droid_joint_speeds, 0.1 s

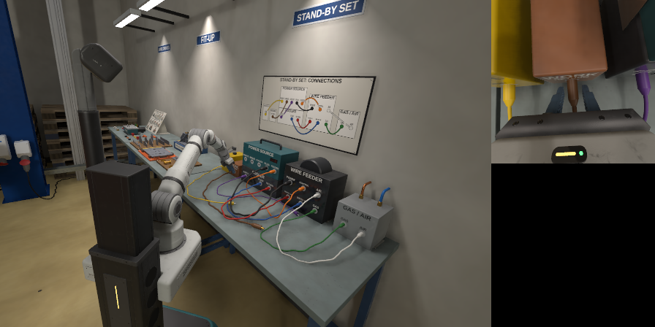R joints -1 54 60 -26 46 54, 842 -50 50, 37 -30 -88, -62 -79 1, 34. Torso joints 439. Base. Camera -637 -457 616, 93 19 -31, 23 -97 7

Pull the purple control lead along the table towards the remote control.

[-0.08, -0.36, 0.35, -0.11, 0.15, 0.37, 0.77, 0.000, 0.000, 0.000, 0.00]
